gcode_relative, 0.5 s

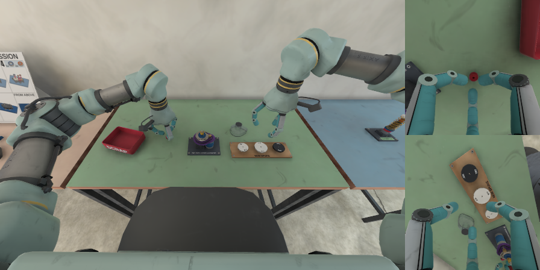R 458 -235 110, 0 0 -100, -50 86 0, 61, tips 0 -39 146, 33 19 147, -33 19 147. L 490 153 25, 0 0 -100, -1 100 0, 22, tips 0 20 132, 17 -8 132, -16 -9 132. Base. Head 0 48. Camera 105 0 456, 66 1 -75, 1 -100 0

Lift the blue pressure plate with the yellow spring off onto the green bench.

T1 G91 G1 X0.1 Y-0.4 Z-0.2 A0.0 B0.0 C0.0 S61.1
T2 G91 G1 X-21.5 Y-76.3 Z61.4 A0.0 B0.0 C0.0 S34.3
T2 M100 (thumb) 0.0 2.6 0.8
T2 M100 (index) 2.3 -1.7 -0.1
T2 M100 (middle) -2.3 -1.7 -0.1
